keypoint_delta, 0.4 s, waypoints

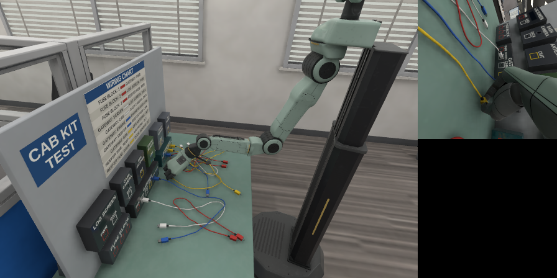R -173 797 901, -47 82 33, -59 -1 -81, 0, tips 18 44 148, 21 72 151, 8 52 82, -13 48 72. Base. Camera 816, 2 53 85, 100 -4 0

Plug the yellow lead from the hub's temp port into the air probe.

R519470510502500500502500500t506532486i507464483m500500496r500502496 B500500500
